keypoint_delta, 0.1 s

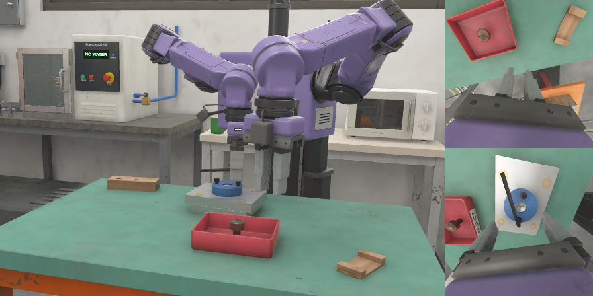R 41 256 1080, 0 100 0, 4 0 100, 94. L 90 208 774, 0 100 0, 77 0 -63, 24. Base. Camera 360, 0 18 98, 100 -2 0

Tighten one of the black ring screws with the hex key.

R449501536506500500494500500 L499500500 B500500500
